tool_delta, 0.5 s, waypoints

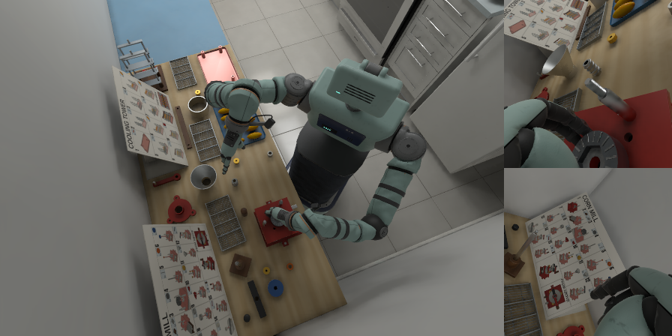R -75 691 319, 0 100 0, -56 0 -83, 61, tips 13 -10 103, 13 89 104, 5 37 63. L 74 958 196, -1 100 -2, 88 0 -48, 50, tips 13 -8 104, 18 -70 105, 3 -71 105. Base. Camera 1047, -3 92 39, 100 3 0

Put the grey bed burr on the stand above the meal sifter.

R534555559494514522467t500523501i500476501m500500500 L500500484501499500507t500504500i500496500m500496500 B500500500
